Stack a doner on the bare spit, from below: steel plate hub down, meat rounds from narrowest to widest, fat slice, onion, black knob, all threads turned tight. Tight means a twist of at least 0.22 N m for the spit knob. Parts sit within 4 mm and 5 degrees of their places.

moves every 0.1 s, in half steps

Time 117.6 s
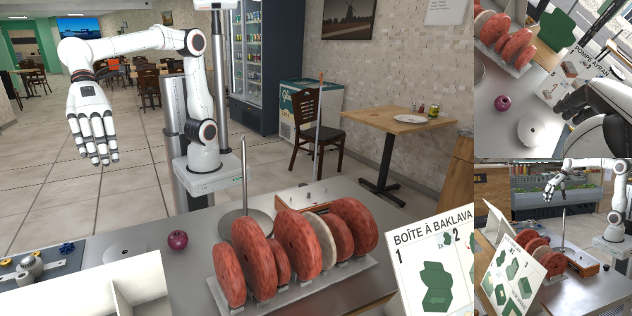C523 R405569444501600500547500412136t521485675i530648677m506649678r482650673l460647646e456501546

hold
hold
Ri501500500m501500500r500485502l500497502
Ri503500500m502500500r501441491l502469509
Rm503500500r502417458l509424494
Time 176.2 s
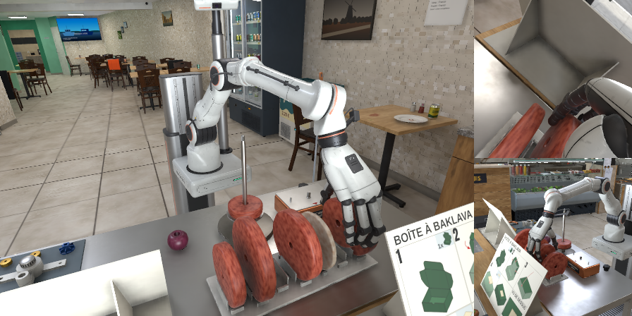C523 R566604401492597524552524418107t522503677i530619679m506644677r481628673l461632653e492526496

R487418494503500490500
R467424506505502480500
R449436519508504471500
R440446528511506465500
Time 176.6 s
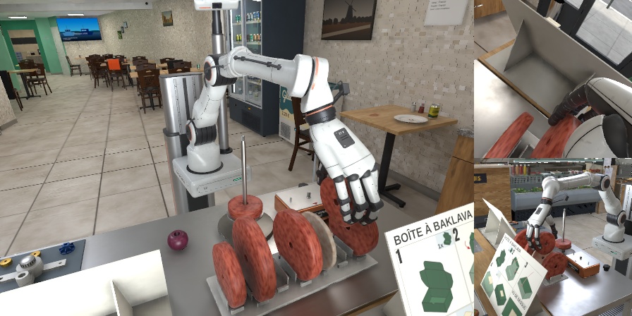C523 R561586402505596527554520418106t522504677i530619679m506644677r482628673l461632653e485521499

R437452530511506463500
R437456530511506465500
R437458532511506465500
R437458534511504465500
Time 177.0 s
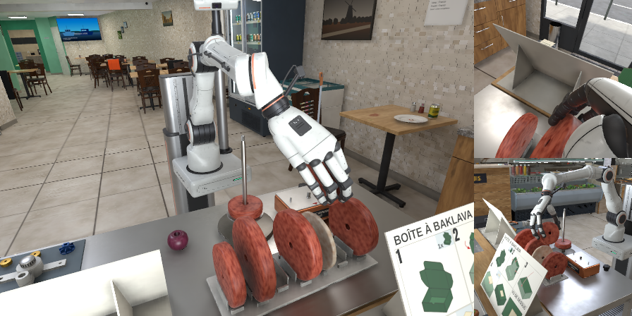C523 R549576408532589533554512417106t522503677i529619679m506644677r482628673l461632653e472511509

R437458534511504463500
R439458532513506463500
R439458532513506465500
R439458532513504465500
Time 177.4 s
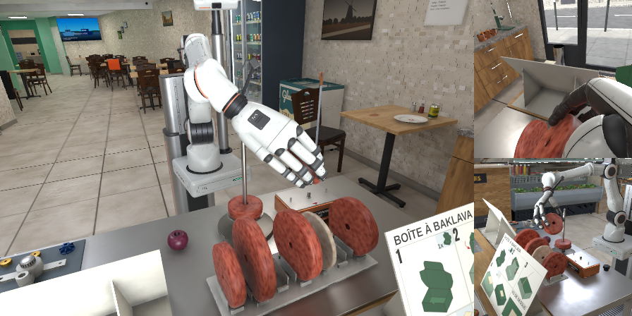C523 R538567415555574537553503415106t521503677i529618679m505644677r482628673l461632653e463507518

R441460534513504465500
R441462534513504465500
R443462534513502465500
R443464532513502463500
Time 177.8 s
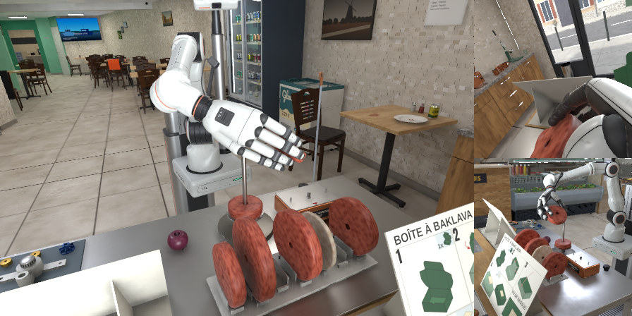C523 R526557422574554540549496413106t521503677i529618679m505644677r482628673l461632653e458505524

R443466532513504463500
R443468534511504465500
R444470537511502463500
R447474535513502463500
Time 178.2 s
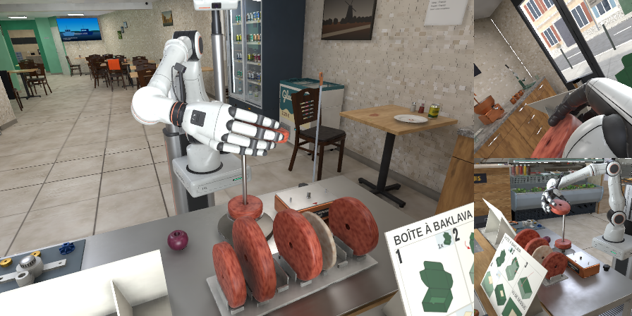C523 R516550427586533539544491411106t520503677i529618679m505644677r482628673l461632653e455504528

R445480533513502463500
R449490533511500465500
R453502530510500469500t502528499m500475500r502498500
R467520522509500477500
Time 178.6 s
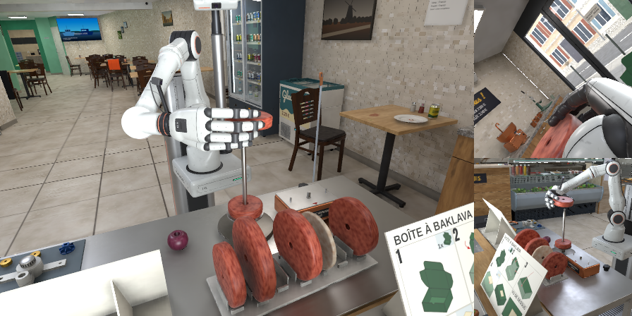C523 R504546435593505537537486408106t520503677i529618679m505644677r482628673l461632653e453503529

R484536512506498487500
R495532505t501528500r501500500
R500516502
R500502502500498498500
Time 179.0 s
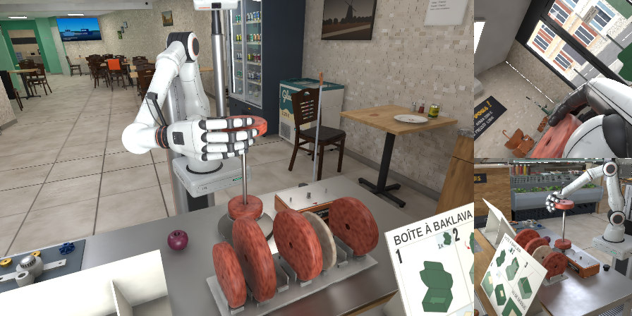C523 R501551436593499537537487408106t521503677i529618679m505644677r481628673l461632653e452504525

hold
hold
R499504506
R496514514
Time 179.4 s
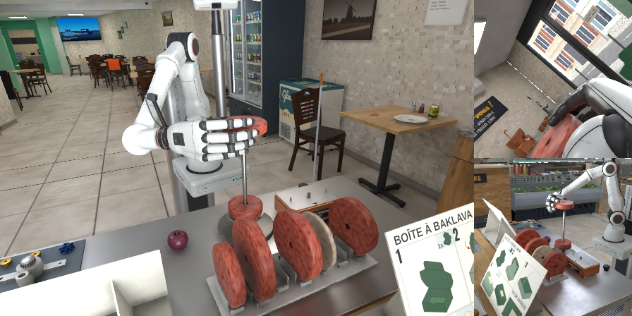C523 R501552436593498538537486408106t521503677i529618679m505644677r481628673l461632653e452505525

R496520514
R499520508
R500522502
R500520502
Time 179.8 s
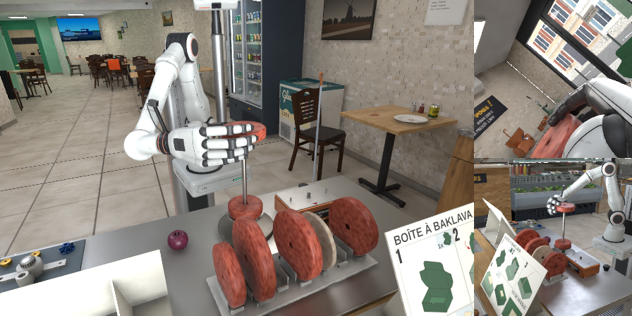C523 R501556438593498538537486408106t521503677i529618679m505644677r481628673l461632653e451505523

R500522502
R500522502
R500538502
R500558502
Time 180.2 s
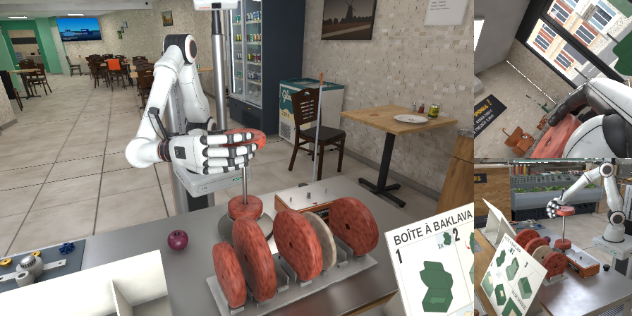C523 R501563438593498538537486408106t521503677i529618679m505644677r481628673l461632653e450506519

R500576500
R500586500
R500592502
R500594502
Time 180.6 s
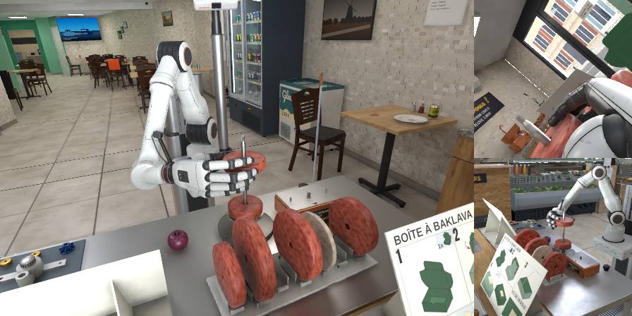C523 R501581438593498538537486408106t521503677i529618679m505644677r481628673l461632653e447512506

R500592502500500500500
R502592502
R502580502
R500562502
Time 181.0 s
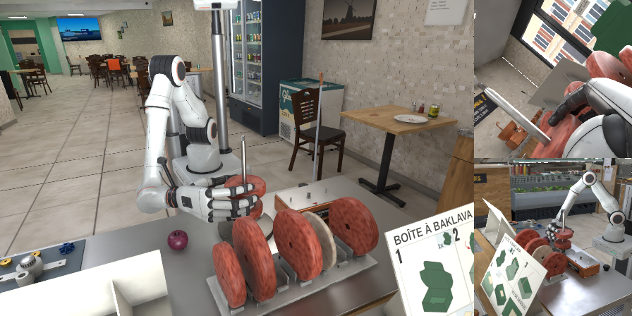C523 R501601438592497538537486408106t521503677i529618679m505644677r481628673l461632653e443523492

R500542502
R499528504
R499518504
Rm501475500r502496500
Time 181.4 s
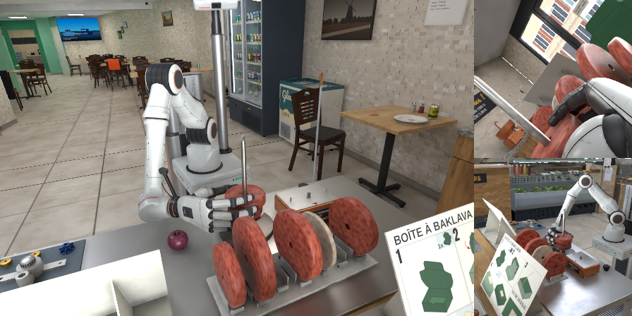C523 R501608438593497538537486408106t521503677i529618679m505644677r481629672l461632653e441527487

hold
hold
R501498504t500519500m500484500r501497500
R501498504502500500500t500505501i499500500m500495501r500499500
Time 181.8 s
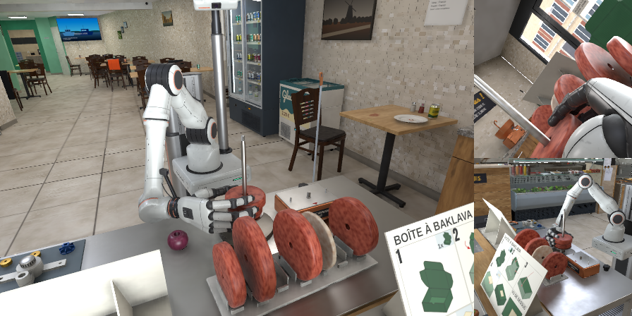C523 R501609438593498538537486408106t521503677i529617679m506644677r482629672l461632653e441527487

Rt500499500i500501500m500501500r500501500l500501500
Rt500499500i500502500m500501500r500502500l500502500
Rt501499500i500503500m500501500r500502500l500502499
Rt501498500i500504500m500501500r500503500l500502499
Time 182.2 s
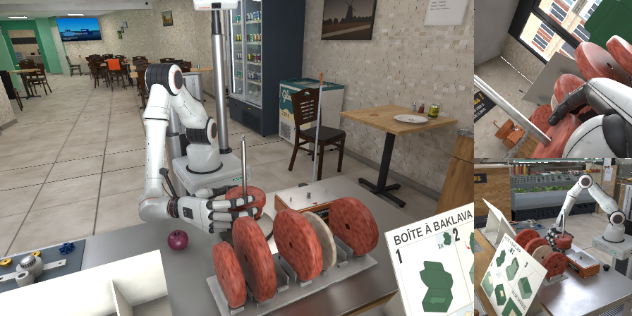C523 R501609438593497538537487408111t521501677i530619679m506647677r481631672l461631653e441527487

Rt501493500i500511500m500505500r501507500l500507497
Rt501489500i500525498m500511496r502517500l500510496
Rt500488499i500526497m500512495r502516499l499515493
Rt500492499i500513499m500505497r502513499l499510495
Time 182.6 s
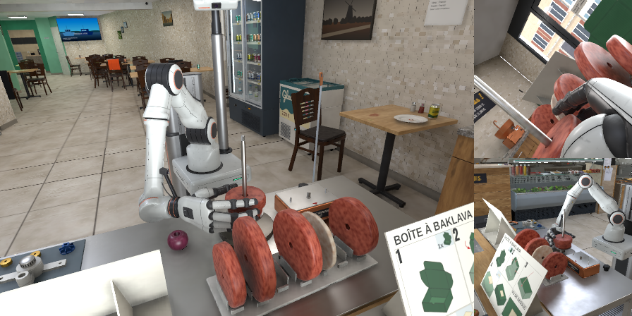C523 R501609438593497538537487408136t521489677i530645678m506657674r482647672l461641649e441527487

Rt500496499i500504499m500499500
Rm500496502r500501501
Rm500496503r499498501
Rm500496503
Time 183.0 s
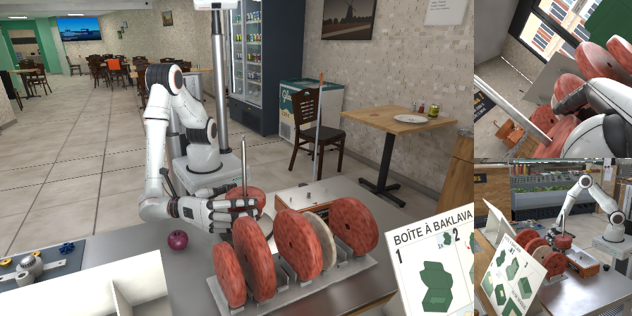C523 R501609438593497538537487408136t521485675i530646678m506654676r482651673l460647646e442527487

Rm500495502l500499500
Rm500495502r500499500
hold
Rl500498501
hold
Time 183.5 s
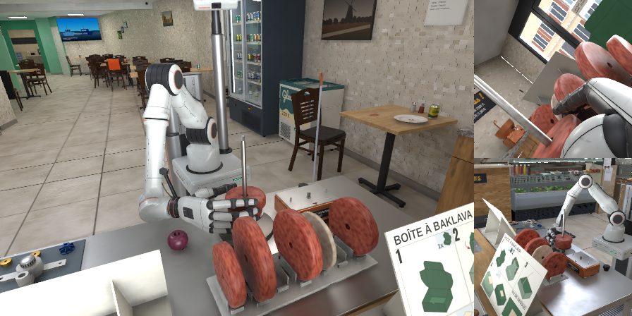C523 R501609438593497538537487408136t521485675i530646678m506649678r482649673l460645646e441527487

hold
R502498502
hold
hold
R496496499
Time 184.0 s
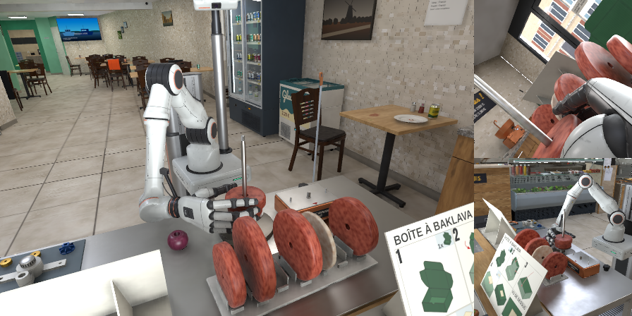C523 R501609438593497538537487408136t521485675i530646678m506649678r482649673l460644647e442527487

R479484493
R458468486
R437452477498500502500
R429440470497500504500t500497499i500506498m500503499r500503499l500505497
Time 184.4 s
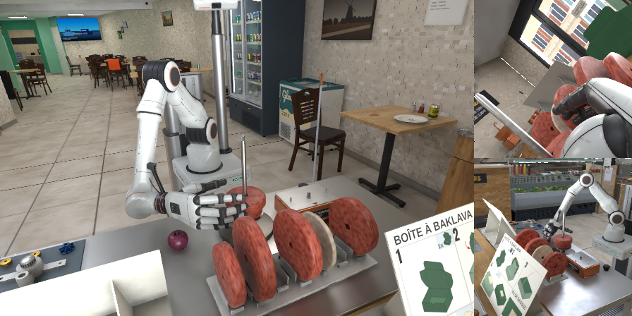C523 R491601434593498537537486408136t521485675i530646678m506649678r482649673l460645647e438525491

R444430468494500513500t500491495i500511494m500509495r500509495l500511494
R466422467489500525500t500490495i500507496
R490426468485500532500i500506496
R502436470485500534500t503498499
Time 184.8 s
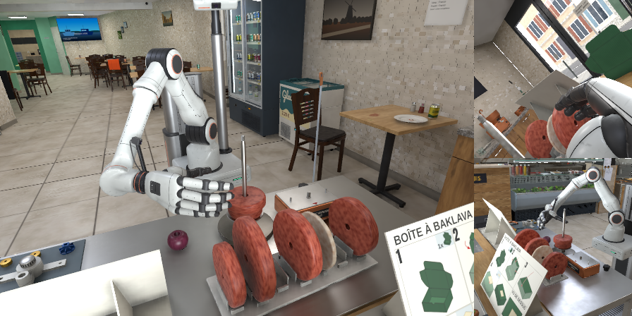C523 R485587426591518537540487409136t522475670i530656673m506658673r482658668l460655641e440517502

R511452467485500534500
R511462463485500534500t501500500
R512474459485500532500t497500500
R512480457483502534500
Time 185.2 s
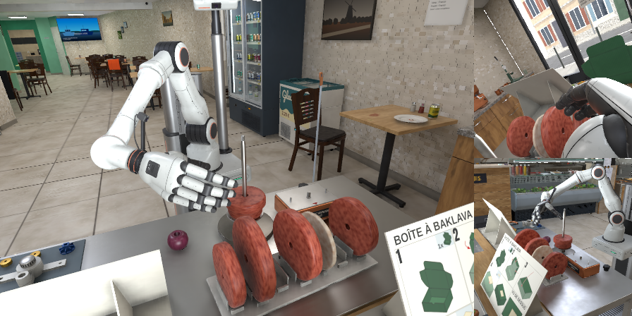C523 R486582417583544535544488411136t522475671i530657672m506658673r482658668l460655641e445512508

R514488456483502534500
R515492454483502534500
R515498452483500534500
R515500452483500534500
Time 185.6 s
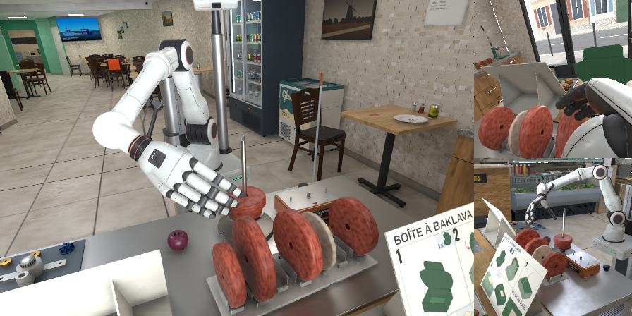C523 R489582406568567529548489413136t521475671i530657672m506658673r482658668l460655641e448511510

R517502452483502534500
R517502450483502534500
R517504450483502534500
R517506450483500534500
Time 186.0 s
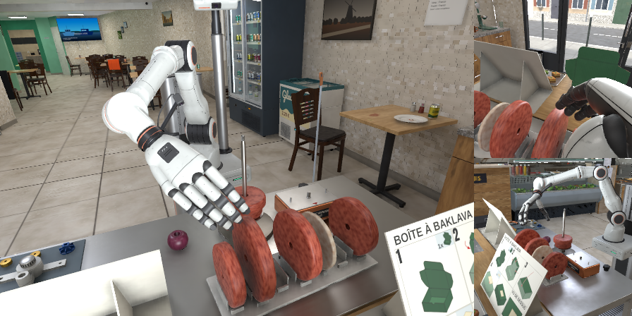C523 R491583394549585521550492414136t521475671i530657672m506658673r482658668l460655641e452511508

R517506452483500534500
R517506452483500534500
R519506452483500536500
R519508450483500536500
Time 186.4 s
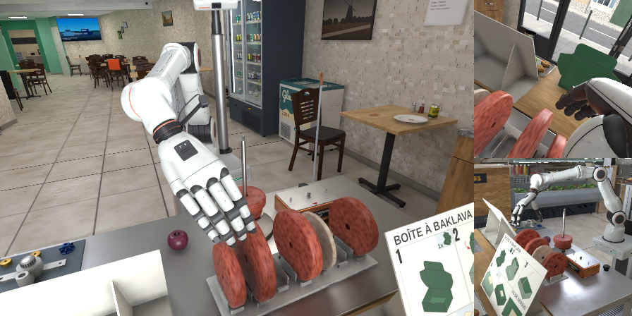C523 R494585383525596511552496414136t521475671i530657672m506658673r482658668l460655641e456513505

R519514452483500534500
R517524454483500532500
R512538469487500522500
R508546487492500511500
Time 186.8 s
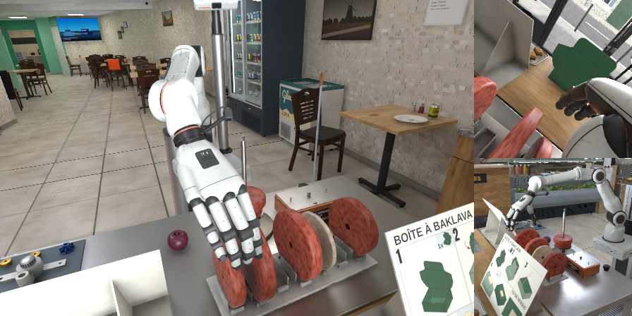C523 R496591374507600502552498415136t521476671i530657672m506658673r482658668l460655641e461515501

R500534500
R500516502498500502500
hold
hold
